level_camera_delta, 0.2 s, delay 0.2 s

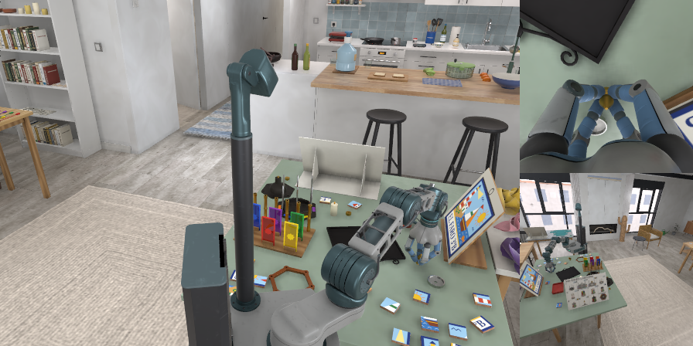R 604 964 1180, 0 100 0, 98 0 -20, 13, tips 0 -16 157, 17 0 157, 0 16 157, -16 0 157. Base. Camera 1801, 0 45 89, 100 0 0

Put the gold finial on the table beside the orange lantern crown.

R428470494499505500487t500509495i486500492m500484492r515500492 B500500500
